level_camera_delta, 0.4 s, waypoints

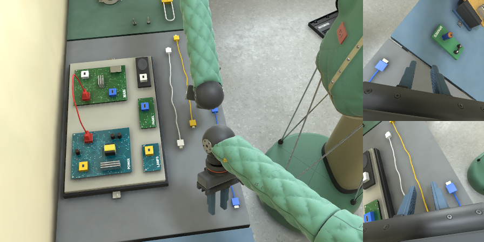R 58 1043 840, -8 78 63, 98 17 -8, 32. L 96 1029 425, 2 86 -51, -83 -27 -48, 32. Base. Camera 1131, 0 82 57, 100 1 0

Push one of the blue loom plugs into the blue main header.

R556535488524480482500 L564505454472531465500 B500500500
